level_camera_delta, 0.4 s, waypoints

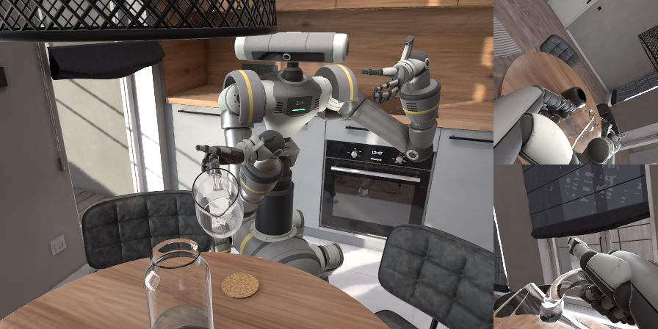R -99 331 789, -42 48 -77, -89 -40 23, 0, tips 54 80 67, 19 34 54, 4 36 49, -10 36 48, -24 37 52. L 331 152 1010, -99 4 -10, -11 -38 92, 81, tips 13 10 103, 18 -89 104, 3 -89 105, -11 -90 102, -24 -88 86. Camera 1416, 0 36 93, 100 1 0

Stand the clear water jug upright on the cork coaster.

R518521526467501500500t499501500i500501497m500502498r500501497l500500499 L500499501500500500500
